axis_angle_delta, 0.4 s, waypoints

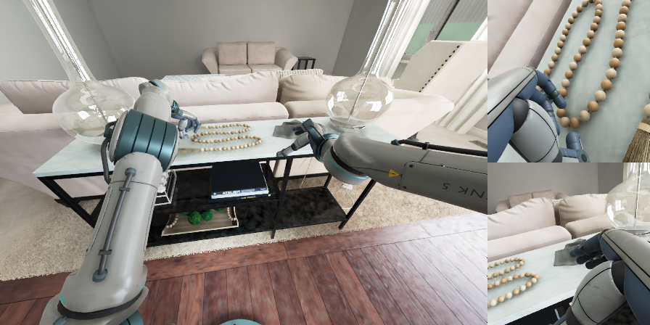R 575 30 892, 36 68 -63, 93 -28 24, 93, tips 15 -10 122, 21 103 119, 4 105 123, -13 105 119, -28 101 98. L 652 441 792, -6 2 -100, -98 20 6, 17, tips 16 -22 104, 17 -73 105, 7 -36 87, -9 -31 78, -18 -32 71. Camera 131 27 1151, 74 24 -63, 31 -95 0

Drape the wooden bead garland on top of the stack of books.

right position: 0.0 0.0 0.0
left position: 0.4 -0.3 -3.7; rotation: 0.00 0.00 -1.00 0.5; gripper: 1.7; thumb: 0.0 0.1 0.0; index: 0.0 -0.1 0.0; middle: 0.0 0.0 0.0; ring: 0.0 0.0 0.0; little: 0.0 0.0 0.1
